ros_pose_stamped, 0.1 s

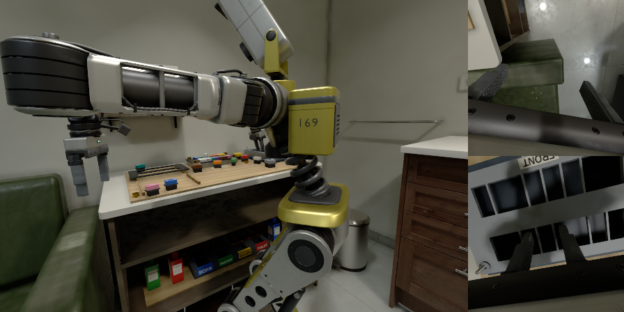R 364 -610 870, -12 -22 -97, -89 45 1, 39. L 403 364 927, 0 0 -100, -65 76 0, 110. Base. Camera -172 624 1075, 50 -84 -18, -86 -51 -4
right_pose: {position: {x: 0.3643, y: -0.6102, z: 0.8701}, orientation: {x: 0.520, y: -0.844, z: 0.065, w: 0.111}}
right_gripper: {position: 0.0394}
left_pose: {position: {x: 0.4027, y: 0.3643, z: 0.9267}, orientation: {x: 0.347, y: -0.938, z: 0.000, w: 0.000}}
left_gripper: {position: 0.1100}
base: {forward: 0.0000, left: 0.0000, turn_left: 0.000}

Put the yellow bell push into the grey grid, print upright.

right_pose: {position: {x: 0.3643, y: -0.6102, z: 0.8911}, orientation: {x: 0.520, y: -0.844, z: 0.065, w: 0.111}}
base: {forward: -0.0001, left: 0.0000, turn_left: 0.000}
